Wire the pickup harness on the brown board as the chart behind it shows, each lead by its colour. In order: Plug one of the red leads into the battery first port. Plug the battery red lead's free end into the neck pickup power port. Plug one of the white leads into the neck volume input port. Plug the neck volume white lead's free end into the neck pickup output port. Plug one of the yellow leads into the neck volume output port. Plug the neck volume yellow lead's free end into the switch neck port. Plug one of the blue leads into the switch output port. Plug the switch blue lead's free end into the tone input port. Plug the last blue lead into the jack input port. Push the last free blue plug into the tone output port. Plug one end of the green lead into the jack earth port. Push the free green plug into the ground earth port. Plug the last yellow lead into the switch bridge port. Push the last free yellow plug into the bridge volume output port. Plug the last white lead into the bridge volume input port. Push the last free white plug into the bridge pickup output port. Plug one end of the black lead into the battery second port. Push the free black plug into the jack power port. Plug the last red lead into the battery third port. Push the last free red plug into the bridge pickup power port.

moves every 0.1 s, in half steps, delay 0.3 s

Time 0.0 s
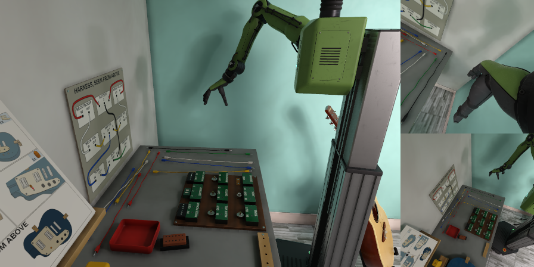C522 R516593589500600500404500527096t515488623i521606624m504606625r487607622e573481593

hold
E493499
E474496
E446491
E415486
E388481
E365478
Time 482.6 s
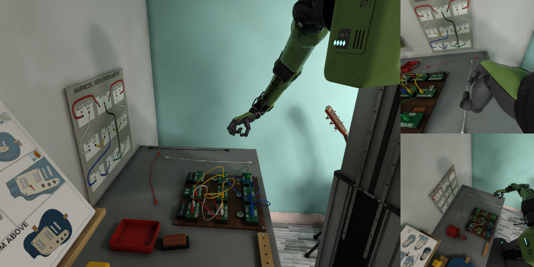C522 R542619533477576439406497533010t518529606i517565608m506543574r490540566e583536505

hold
hold
hold
R492516510509506495500
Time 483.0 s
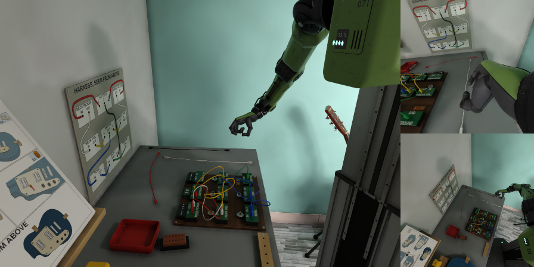C522 R542619533477576439406498533010t518529606i517565608m506543574r490540566e584536505

R479534520519510490500
R473546524525514486500
R472550525528516484500
R474548526528516484500
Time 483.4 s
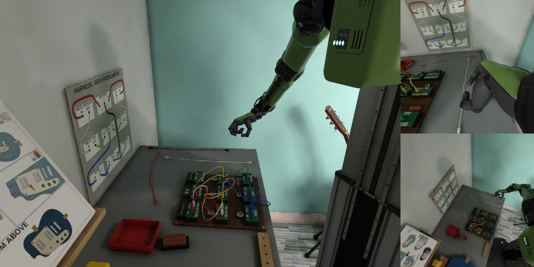C522 R540623535477580445407499536010t518529606i517565608m506543574r490540566e583536505

R476544527528516484500
R478542523528518484500
R478538521529518482500
R482534518529518482500
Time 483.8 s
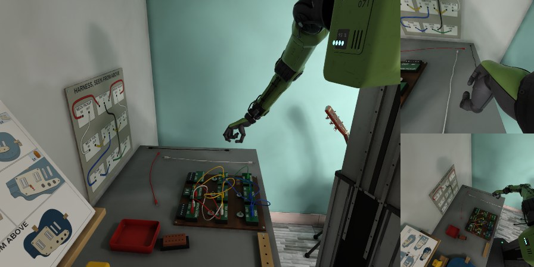C522 R535633541482591462411501546010t518529606i517565608m506543574r490540566e583536505

R484528517528518484500
R488524514526520483500
R489518511526520483500
R493514508525520480500
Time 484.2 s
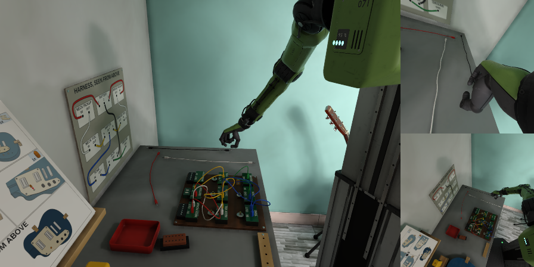C522 R531642546492599487419501559010t518529606i517565608m506543574r490540566e583537505

R498510506525520480500
R499506502523522481500
R503502499523522481500
R506500496522524479500
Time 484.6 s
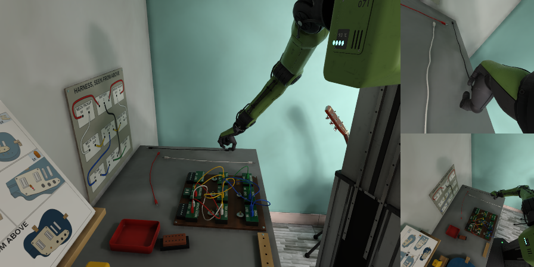C522 R530645549504600504428500570010t518529606i517565608m506543574r490540566e582539504

R510496491519524480500
R514494486517524479500
R519492486517526479500
R520488482515526478500
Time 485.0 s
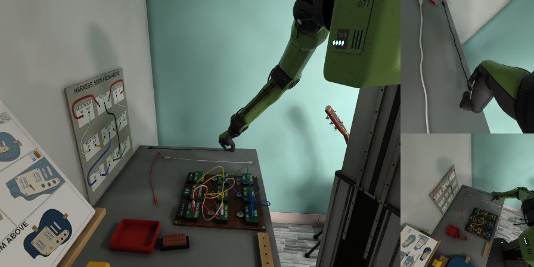C522 R531645549521596518441498581010t518529606i517565608m506543574r490540566e579542501

R524486479514526477500
R524484478514526476500
R525480476512526475500
R527478472512526477500
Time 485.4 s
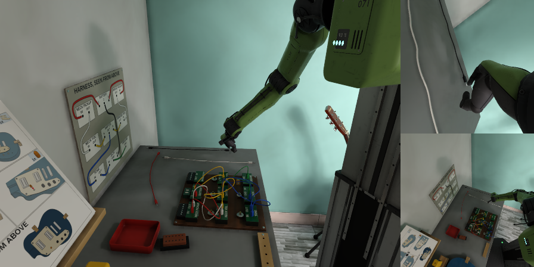C522 R536643545540589523457495590010t518529606i517565608m506543574r490540566e577546498

R529476471512526477500
R530474469510526476500
R529472466510526476500
R530470463511528474500
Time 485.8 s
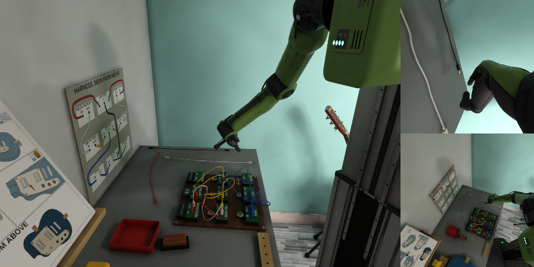C522 R544637539561576521477492597010t518529606i517565608m506543574r490540566e573550493

R529468462509526473500
R528466464508524475500
R527468466507524477500
R522472468506520479500
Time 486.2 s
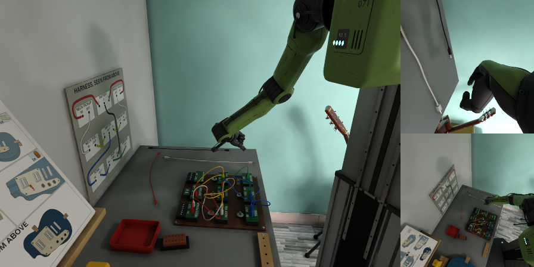C522 R550630530578562512495487599010t518529606i517565608m506543574r490540566e569553489

R517476474505516483500
R510486487
hold
hold
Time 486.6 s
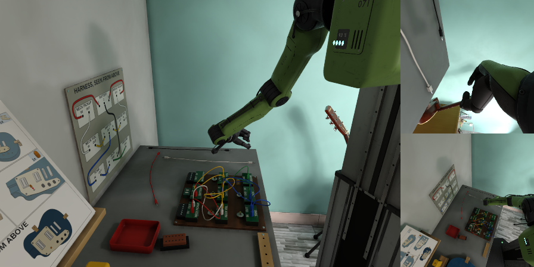C522 R555624524586550503507483598010t518529606i517565608m506543574r490540566e567555487

hold
hold
hold
R501498498
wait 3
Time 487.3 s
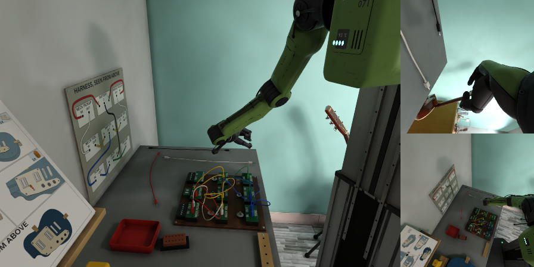C522 R556623523588548501508482598010t518529606i517565608m506543574r490540566e567555486

R500504500
R500518500e498518499
R501532498e500534500
R500536500501500498500e500540500
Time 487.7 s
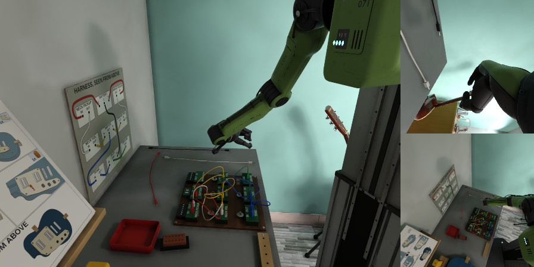C522 R556623523588548501508482598010t518529606i517565608m506543574r490540566e567555486

R500526500e497528501
hold
hold
hold
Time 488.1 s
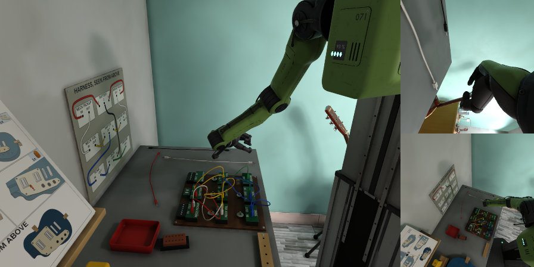C522 R556630523588548501508482598010t518529606i517565608m506543574r490540566e567561486

hold
R500502500
R500506500499500502500
R501520503498502504500
R502538505497504507500
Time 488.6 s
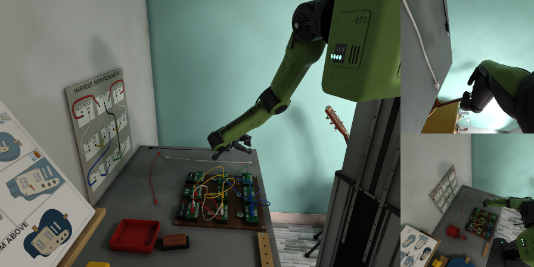C522 R556630523588548501508482598010t518529606i517565608m506543574r490540566e567562486

R503550503494504509500
R503554503494504510500
R504552502495502513500
R503546497497502514500
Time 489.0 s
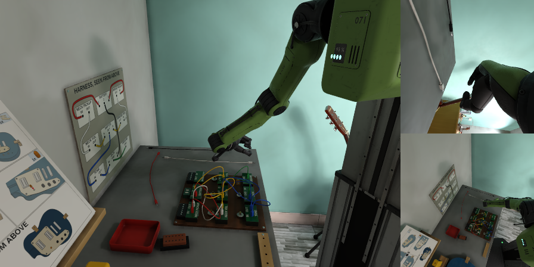C522 R557636523586551499511484598010t518529606i517565608m506543574r490540566e563564483

R503536499497500512500
R500526500500500511500
R500518500501500509500
R498512499
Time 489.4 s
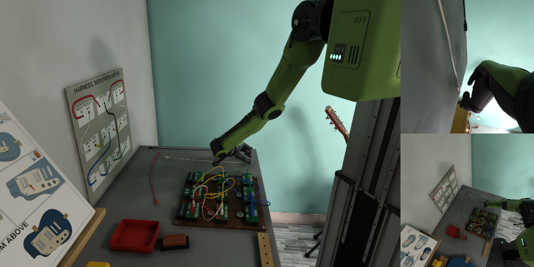C522 R558646523582557495514488598010t518529606i517565608m506543574r490540566e559566480

R500508500
Rt502499502
hold
Rt504499502
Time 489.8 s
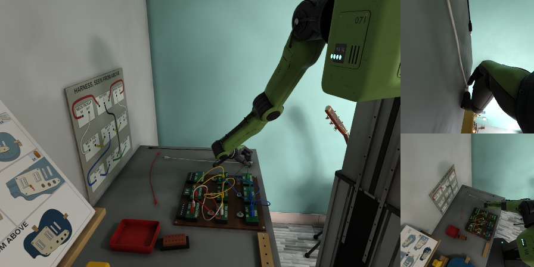C522 R557650523579561495515489598009t516530605i517565608m506543574r490540566e558566478

Rt505499502
R504500500t506499502i500499499
Rt505504502i501494500
Rt503504501
Ri501495500
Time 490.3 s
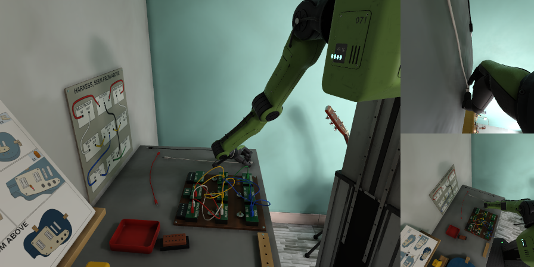C522 R557651523578562495515490598009t514530605i517565608m506543574r490540566e558566478

Ri501494500
hold
Rt502502500i500494500
Rt502503500i501494499
